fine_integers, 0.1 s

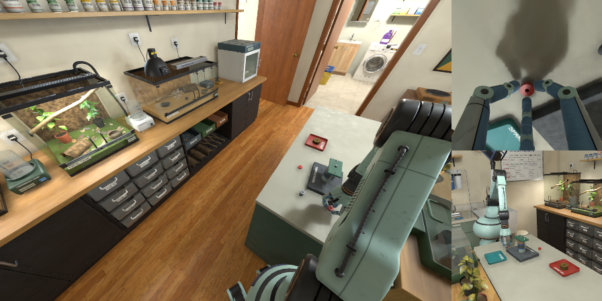R 150 -441 25, -1 0 -100, 88 -48 -1, 28, tips 0 -22 147, 19 11 147, -19 11 147. Base. Camera 47 176 739, 66 -29 -69, -41 -91 0
14990,-44087,2525,-26927,-16009,119,2821,0,-2206,14657,1906,1112,14701,-1919,1113,14702,0,0,0

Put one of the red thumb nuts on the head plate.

14990,-44087,1725,-26996,-15891,118,867,0,-1706,14657,1406,812,14700,-1419,813,14702,7,6,0
